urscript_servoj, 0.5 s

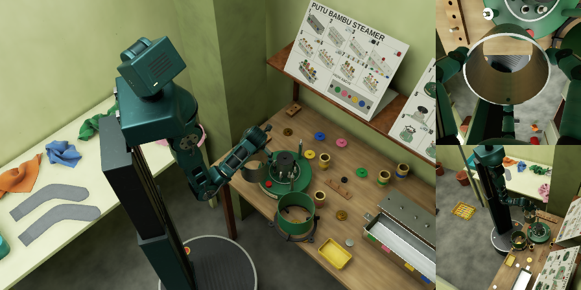R joints -17 -2 128 40 -107 126, 327 144 233, 0 0 -100, -2 -100 0, 110, tips 0 -66 153, 54 31 153, -53 31 153. Torso joints 845. Base. Camera 111 -838 1648, 5 61 -79, 97 -22 -11
servoj([-0.2880, -0.0305, 2.2322, 0.6970, -1.8679, 2.2035])
rq_move(65)
set_thumb([0.000, -0.066, 0.153])
set_index([0.054, 0.031, 0.153])
set_middle([-0.053, 0.031, 0.153])
set_torso([0.845])
set_base([0.000, 0.000, 0.0000])

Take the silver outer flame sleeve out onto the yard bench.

servoj([-0.5265, -0.1284, 1.9271, 0.6807, -1.6111, 1.8826])
rq_move(90)
set_thumb([0.000, -0.036, 0.152])
set_index([0.014, 0.008, 0.145])
set_middle([-0.012, 0.007, 0.143])
set_base([0.000, 0.000, -0.0003])
